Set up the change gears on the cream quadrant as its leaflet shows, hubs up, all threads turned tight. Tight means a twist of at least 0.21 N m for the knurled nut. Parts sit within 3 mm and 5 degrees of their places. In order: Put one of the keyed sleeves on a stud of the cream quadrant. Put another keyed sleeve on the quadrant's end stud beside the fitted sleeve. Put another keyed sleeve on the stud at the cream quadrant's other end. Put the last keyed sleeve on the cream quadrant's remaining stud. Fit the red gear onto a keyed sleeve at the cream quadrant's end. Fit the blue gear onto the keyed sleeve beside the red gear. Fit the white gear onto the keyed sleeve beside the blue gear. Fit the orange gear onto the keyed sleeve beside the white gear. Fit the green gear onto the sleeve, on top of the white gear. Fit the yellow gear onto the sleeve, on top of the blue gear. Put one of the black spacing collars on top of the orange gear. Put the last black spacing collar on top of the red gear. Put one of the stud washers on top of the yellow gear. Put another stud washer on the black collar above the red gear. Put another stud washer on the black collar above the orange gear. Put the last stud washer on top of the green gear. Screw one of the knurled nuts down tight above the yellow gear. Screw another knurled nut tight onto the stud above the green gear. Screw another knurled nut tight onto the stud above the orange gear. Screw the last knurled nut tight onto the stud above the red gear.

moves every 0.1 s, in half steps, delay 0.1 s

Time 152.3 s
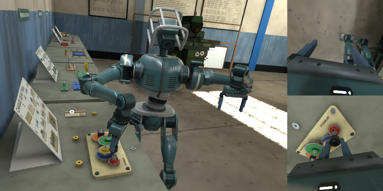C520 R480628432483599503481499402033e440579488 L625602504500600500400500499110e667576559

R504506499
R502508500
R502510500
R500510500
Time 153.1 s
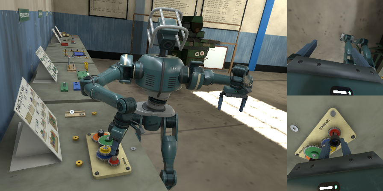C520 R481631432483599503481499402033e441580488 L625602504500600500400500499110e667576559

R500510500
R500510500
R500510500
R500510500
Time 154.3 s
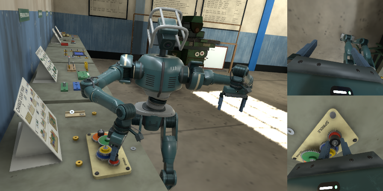C520 R481637432483599503481499402033e441583488 L625602504500600500400500499110e667576559

hold
R500502500500500500500
hold
R500488500
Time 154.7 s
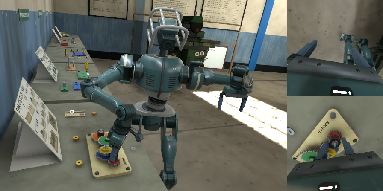C520 R481638432483599503481500402044e441583488 L625602504500600500400500499110e667576559

R500468500
R485452510
R462446528500498500503
R441454548500496500500
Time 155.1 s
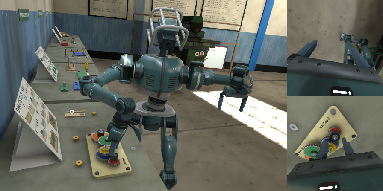C520 R477629435483599503481500402047e436579490 L626602504500600500400500499110e667576559

R429468562500496500500
R427484573502494500500
R425494577502494500500
R426498579502494500500
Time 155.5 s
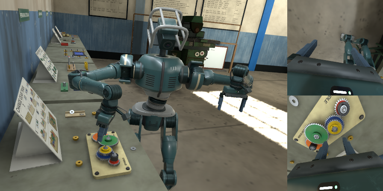C520 R461624450483599502485499401047e419578504 L626602504500600500400500499110e667576559

R426500581502494500500
R428502580502494500500
R429502578502494500500
R427500578500494500500
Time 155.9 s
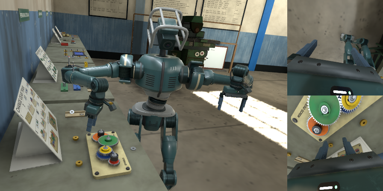C520 R445624467484599501490500400047e405576524 L625602504500600500400500499110e667576559

R426500579500494500500
R428500580502494500500
R429500578502494500500
R429500576502494500500
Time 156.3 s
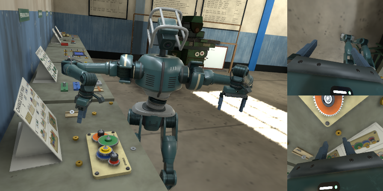C520 R431624483484599500495499400047e399573543 L625602504500600500400500499110e667576559

R429500578500494500500e498484614
R429500578500492502500
R427500578500492502500
R427500576502494500500
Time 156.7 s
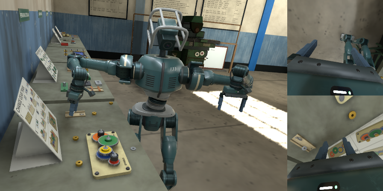C520 R415624500483599499500499400047e398569569 L625602504500600500400500499110e667576558

R427500578502494500500e534486598
R427500578500494500500e540492595
R427500578500494500500e542496584
R427500578500494500500
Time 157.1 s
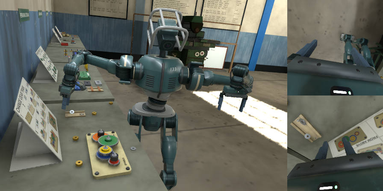C520 R397624519484599498505499400047e408566596 L626602504500600500400500499110e667576558

R427500578500492500500
R425498573502492500500
R419500566502494502500e525502532
R411500549500496502500e510510515
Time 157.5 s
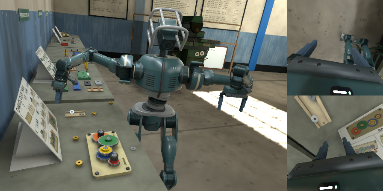C520 R382624534484599498510500401047e415564605 L626602504500600500400500499110e667576559

R401500530500494500500
R396500511500494500500
R395500492500496502500
R394500483500496502500e455514436
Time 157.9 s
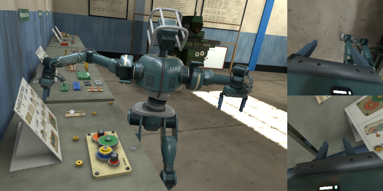C520 R360624539484599497514499401047e414565604 L626602504500600500400500499110e667576558

R395502478
R399512474500498502500
R404528469
R424548468
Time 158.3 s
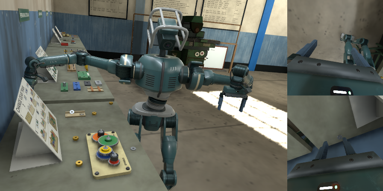C520 R337626535484599497516499401047e404568589 L625602504500600500400500499110e667576559

R453570469
R476572477
R492558487
R499536494500500500500
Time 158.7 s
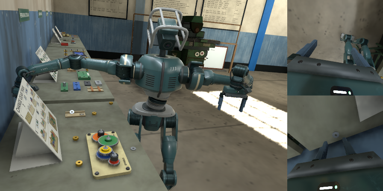C520 R328641530483599497516500401047e399571572 L625602504500600500400500499110e667576559

hold
hold
hold
hold
R498520498
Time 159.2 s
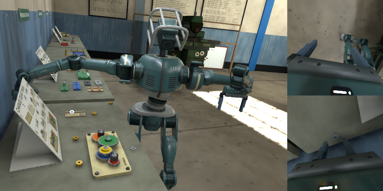C520 R328643529484599497516500401047e399572571 L626602504500600500400500499110e667576559

R495538497
R495538495
R496528499
R498514500
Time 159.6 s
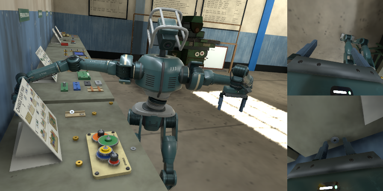C520 R327650529484599497516500401047e398573567 L625602504500600500400500499110e667576559

hold
hold
R500502500500500500468
hold
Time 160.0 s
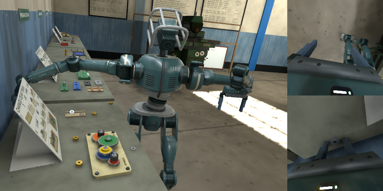C520 R327651529483599497516500401044e398573566 L626602504500600500400500499110e667576559

hold
hold
hold
hold
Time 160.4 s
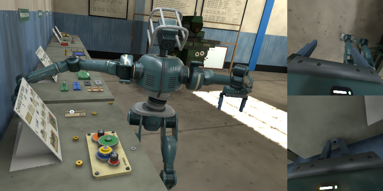C520 R327651529483599497516500401027e398573566 L626602504500600500400500499110e667576559

R500498498
R500480498e504504512
R502454500
R507428507
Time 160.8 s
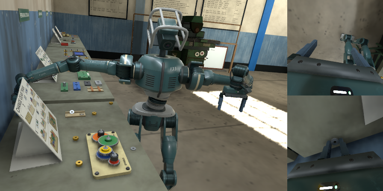C520 R327646529483599497516500401027e398573569 L625602504500600500400500499110e667576558

R516410514
R534410525500500500500
R556422532e525482581
R580446530500500500500e532490588
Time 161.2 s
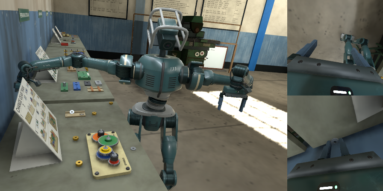C520 R332629533483598497516500401027e401570578 L625602504500600500400500499110e667576558

R597472525
R606492519
R610500517
R611502513e542494560
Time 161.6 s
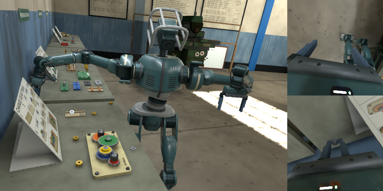C520 R353623538482598497516500401027e409567597 L625602504500600500400500499110e667576559

R610504503e536498547
R606504481e520498525
R601502460e503498504
R591502439e482500479
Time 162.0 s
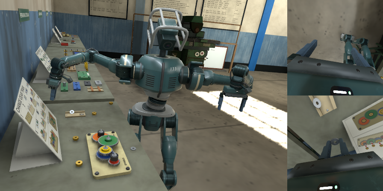C520 R379623535482598497516500401027e416565607 L626602504500600500400500499110e667576558

R583504426e467500457
R576504421e461500445
R574502419e457506432
R574500421e457508420
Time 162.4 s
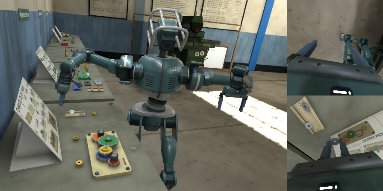C520 R397623518483599497516500401027e408566595 L625602504500600500400500499110e667576558

R572500420e459506411
R574502419e462512405
R573500422e469516398
R572500420e476518390
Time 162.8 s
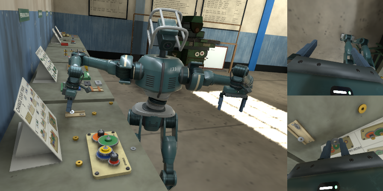C520 R413623500483599497516500401027e399568574 L626602504500600500400500499110e667576558

R572502420
R574500419
R574500419
R572500420
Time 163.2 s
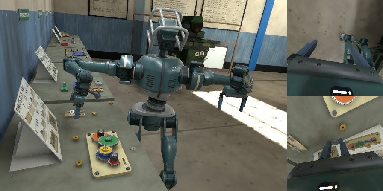C520 R430623482484599497516500401027e398573548 L625602504500600500400500499110e667576558

R572500420e524514387
R572500420e535512391
R572500420e542508396
R574502421
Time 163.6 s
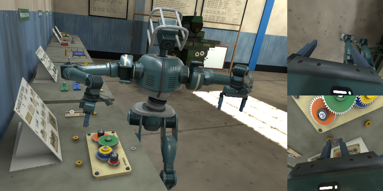C520 R446624465484599498516500401027e405576523 L625602504500600500400500499110e667576559

R574502421
R571512428
R567522437
R552524457
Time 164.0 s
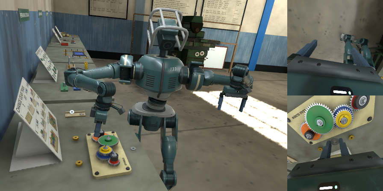C520 R460625450483599498516500401027e415577508 L626602504500600500400500499110e667576558

R535522476
R517514489
hold
hold
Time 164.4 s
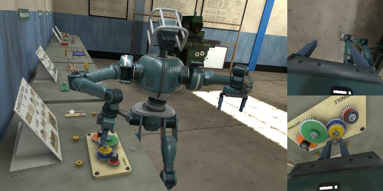C520 R467629445483599497516500401027e422580501 L625602504500600500400500499110e667576558

hold
R502500498
R506502497500500502500
R509504494
R509504494
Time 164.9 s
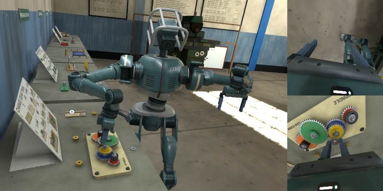C520 R468629445483598497516500401027e424580499 L625602504500600500400500499110e667576558

R507506495
R507506495
R507506495
R506508497
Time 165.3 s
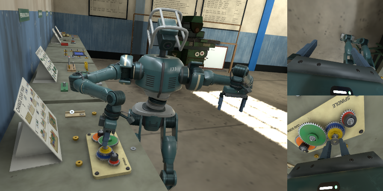C520 R469630444483598497516500401027e425580498 L625602504500600500400500499110e667576558

R502510500
R500510500
R500510500
R500512500
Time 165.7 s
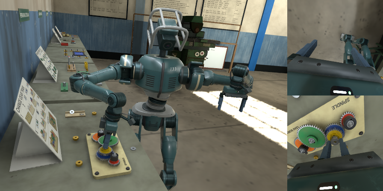C520 R470633443483598497516500401027e425581498 L625602504500600500400500499110e667576558

R500512500
R500510500
R500508500
hold
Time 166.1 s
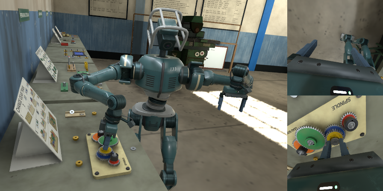C520 R470635443483598497516500401027e425582498 L626602504500600500400500499110e667576558

hold
R500500500
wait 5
R500500500498500500511
hold
hold
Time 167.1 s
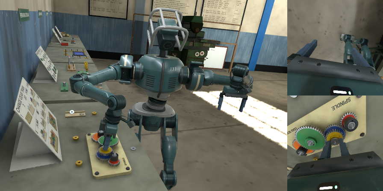C520 R470635443483598496516499401027e425582498 L626602504500600500400500499110e667576558

hold
hold
hold
hold
hold
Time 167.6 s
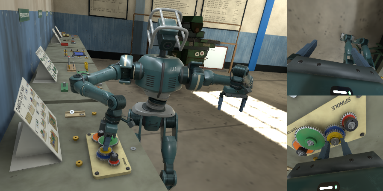C520 R470635443483598496516499401038e425582498 L625602504500600500400500499110e667576558

R500490500500500500508
R500470500
R514458510502502498500
R539462530503502493500
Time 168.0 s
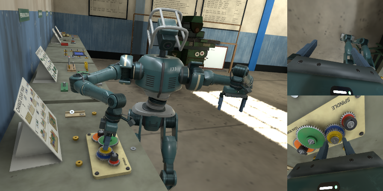C520 R470632443483598496516499401046e425581498 L625602504500600500400500499110e667576558

R560478547502504489500
R572496557500506488500
R577518561502506488500
R574536555502506488500
